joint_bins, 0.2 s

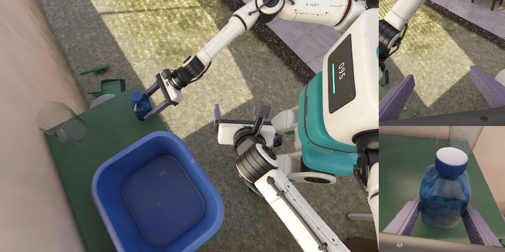R joints 92 0 -119 55 -111 19 47, 723 110 69, 66 48 -57, 59 -81 0, 70. L joints -31 117 35 125 149 -40 125, 388 114 217, 13 -76 -64, -98 -17 0, 108. Torso joints 348. Camera 458 410 767, 10 -35 -93, -97 -23 -1

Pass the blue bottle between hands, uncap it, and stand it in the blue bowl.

132 129 130 131 133 131 124 120 128 128 128 128 128 128 128 215 128
